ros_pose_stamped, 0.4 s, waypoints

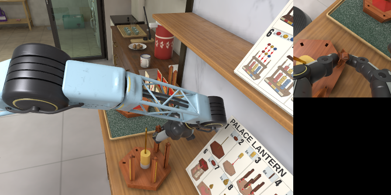R 666 -408 933, -2 67 -74, 99 11 7, 7, tips 0 -16 174, 30 94 177, 0 15 176, -30 95 176. Base. Camera 174 -806 1533, 59 57 -57, 71 -70 3
pose: {position: {x: 0.6658, y: -0.4081, z: 0.9333}, orientation: {x: -0.612, y: -0.705, z: -0.262, w: 0.245}}
gripper: {position: 0.0074}
thumb: {thumb_x: 0.0000, thumb_y: -0.0161, thumb_z: 0.1737}
index: {index_x: 0.0303, index_y: 0.0944, index_z: 0.1767}
middle: {middle_x: 0.0000, middle_y: 0.0145, middle_z: 0.1763}
ring: {ring_x: -0.0303, ring_y: 0.0947, ring_z: 0.1762}
base: {forward: 0.0000, left: 0.0000, turn_left: 0.000}

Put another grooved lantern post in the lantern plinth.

pose: {position: {x: 0.6647, y: -0.4079, z: 0.9269}, orientation: {x: -0.614, y: -0.703, z: -0.263, w: 0.244}}
gripper: {position: 0.0000}
thumb: {thumb_x: 0.0000, thumb_y: 0.0071, thumb_z: 0.1626}
middle: {middle_x: 0.0000, middle_y: -0.0224, middle_z: 0.1544}
ring: {ring_x: -0.0303, ring_y: 0.0944, ring_z: 0.1763}
